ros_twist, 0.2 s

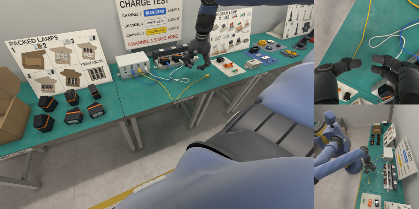R 531 -602 89, 4 -10 -99, 91 42 0, 23, tips 0 -23 158, 15 22 160, -15 22 160. Base. Camera 117 -51 518, 53 -35 -77, -56 -83 0

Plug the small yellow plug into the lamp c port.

twist: {linear: {x: -0.065, y: -0.164, z: -0.030}, angular: {x: 0.03, y: 0.00, z: -0.43}}
gripper: {position: 0.023}
thumb: {thumb_x: 0.000, thumb_y: 0.000, thumb_z: 0.000}
index: {index_x: 0.000, index_y: 0.000, index_z: 0.000}
middle: {middle_x: 0.000, middle_y: 0.000, middle_z: 0.000}
cmd_vel: {linear: {x: 0.000, y: 0.000}, angular: {z: 0.00}}
